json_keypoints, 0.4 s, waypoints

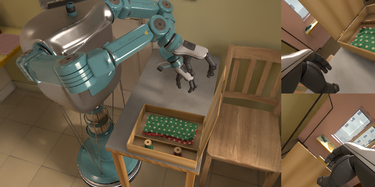R 589 12 432, 27 5 -96, 94 19 27, 40, tips 15 19 125, 21 74 125, 4 75 126. L 453 235 102, 0 0 -100, -100 1 0, 42, tips 15 -19 125, 21 -75 126, 4 -75 125. Base. Camera 773 -624 993, -40 58 -71, 86 51 -7
{"right": {"points": [557.1, 5.8, 547.8, 561.0, 6.4, 424.2, 617.7, 17.7, 440.6], "thumb": [15.4, 19.3, 124.6], "index": [21.4, 74.2, 125.4], "middle": [4.4, 74.6, 125.5]}, "left": {"points": [453.6, 235.2, 222.5, 422.6, 235.3, 102.5, 484.1, 234.5, 102.4], "thumb": [14.8, -18.5, 124.7], "index": [21.1, -74.7, 125.8], "middle": [4.4, -75.3, 125.3]}, "base": [0.0, 0.0, 0.000]}

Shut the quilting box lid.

{"right": {"points": [596.3, 13.2, 548.1, 600.8, 14.2, 424.5, 657.3, 25.5, 441.2], "thumb": [15.5, 19.1, 124.6], "index": [21.3, 73.8, 125.3]}, "left": {"points": [454.0, 234.3, 222.5, 422.9, 234.6, 102.6, 484.5, 233.9, 102.4], "thumb": [14.9, -18.6, 124.7], "index": [21.1, -74.3, 125.8], "middle": [4.4, -75.4, 125.3]}}
